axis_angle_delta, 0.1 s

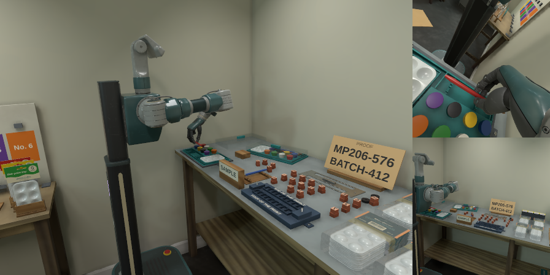R 372 168 86, 0 -1 -100, -100 -2 0, 5, tips 15 37 125, 24 58 126, 6 57 125, -10 42 56, -22 42 51. Base. Camera -199 -1186 488, 42 87 -25, 90 -44 -4

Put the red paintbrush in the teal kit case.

position: 0.0 0.2 -2.5; rotation: 0.43 -0.26 -0.86 1.3; gripper: 0.0; thumb: 0.1 1.2 -0.4; index: -0.1 -0.6 -0.2; middle: 0.0 -0.5 -0.2; ring: 0.0 -0.1 0.1; little: 0.1 -0.1 0.1
base: 0.0 0.0 0.0
